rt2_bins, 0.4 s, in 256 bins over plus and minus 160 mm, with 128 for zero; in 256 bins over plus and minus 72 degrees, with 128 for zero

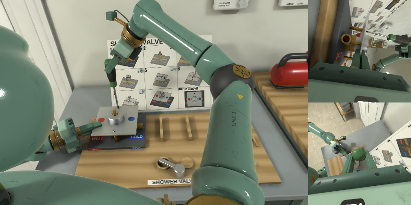R 614 -31 261, 14 62 -77, 98 -22 0, 32. L 529 33 76, 42 -91 0, 0 0 100, 4. Base. Camera -15 -179 599, 78 2 -62, -1 -100 -5

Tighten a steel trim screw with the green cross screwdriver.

0 127 128 128 129 128 106 255 128 128 128 128 128 128 255 128 128 128
